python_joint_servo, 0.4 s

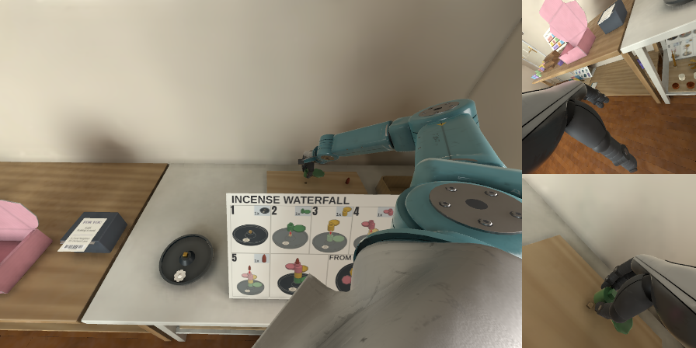R joints 82 85 -113 83 47 -32 74, 416 -638 72, -1 -1 -100, 75 -66 0, 22, tips 16 29 124, 23 66 125, 6 67 125. L joints -38 33 11 144 19 -66 22, 264 312 65, -6 0 -100, -100 0 6, 96, tips 15 12 123, 21 -106 124, 4 -106 125. Torso joints 336. Base. Head -45 42. Camera 117 -60 619, 52 -53 -67, -71 -70 0
right.servo_j([1.428, 1.481, -1.966, 1.446, 0.824, -0.555, 1.289])
right.gripper.move(0.022)
right.move_thumb(0.016, 0.029, 0.124)
right.move_index(0.023, 0.066, 0.125)
right.move_middle(0.006, 0.067, 0.125)
left.servo_j([-0.662, 0.572, 0.191, 2.505, 0.332, -1.147, 0.384])
left.gripper.move(0.096)
left.move_thumb(0.015, 0.012, 0.123)
left.move_index(0.021, -0.106, 0.124)
left.move_middle(0.004, -0.106, 0.125)
torso.move(0.336)
base.move(0.000, 0.000, 0.000)
head.move(-0.791, 0.729)

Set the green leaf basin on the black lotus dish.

right.servo_j([1.446, 1.500, -1.948, 1.469, 0.850, -0.584, 1.247])
right.gripper.move(0.008)
right.move_thumb(0.016, 0.046, 0.119)
right.move_index(0.023, 0.060, 0.123)
right.move_middle(0.006, 0.058, 0.122)
head.move(-0.789, 0.729)
